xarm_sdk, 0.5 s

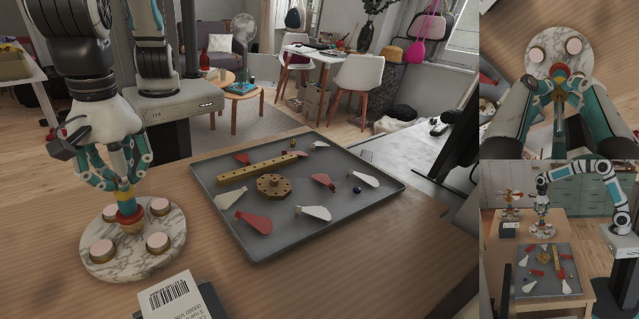R 562 -233 154, 0 0 -100, -100 -2 0, 22, tips 0 -19 146, 18 -5 146, 11 16 146, -11 15 146, -17 -6 146. Base. Camera 959 -258 431, -68 47 -56, 55 83 3
arm.set_servo_cartesian([562.4, -233.2, 154.4, 179.9, 0.0, -88.9])
arm.set_gripper_position(117)
arm.move_thumb(0.0, -18.7, 145.8)
arm.move_index(17.6, -5.3, 145.8)
arm.move_middle(10.7, 15.8, 145.6)
arm.move_ring(-11.1, 15.3, 145.9)
arm.move_little(-17.0, -5.6, 145.7)
base.move(0.0, 0.0, 0.0)

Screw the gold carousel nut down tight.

arm.set_servo_cartesian([562.6, -233.0, 155.6, 179.7, 0.1, -104.3])
arm.set_gripper_position(82)
arm.move_thumb(0.0, -17.7, 144.8)
arm.move_index(16.2, -4.4, 144.9)
arm.move_middle(10.6, 13.7, 144.8)
arm.move_ring(-9.9, 13.9, 145.0)
arm.move_little(-15.4, -5.1, 144.7)
